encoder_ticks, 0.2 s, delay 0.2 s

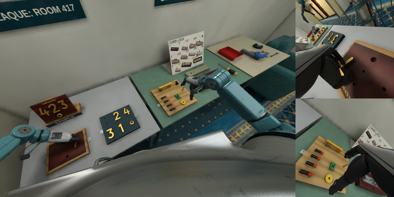R joints -1 49 -3 120 35 -71 26, 412 -355 189, 0 0 -100, 100 0 0, 96, tips 15 -12 123, 21 106 124, 4 106 125. L joints 19 58 -43 71 106 -65 -105, 327 390 30, 0 0 -100, 1 100 0, 8, tips 18 -30 107, 18 -63 108, 6 -43 74. Torso joints 480. Base. Camera 93 -18 675, 55 -14 -82, -25 -97 0
2040,2603,2012,3416,2447,1236,2340,96,15,-12,123,21,106,124,4,106,125,2267,2710,1555,2859,3259,1307,850,8,18,-30,107,18,-63,108,6,-43,74,480,0,0,2048

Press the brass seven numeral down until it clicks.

2043,2602,2010,3416,2446,1234,2340,96,15,-12,123,21,106,124,4,106,125,2272,2691,1553,2827,3255,1305,831,8,18,-31,107,18,-63,108,6,-43,74,480,0,0,2048
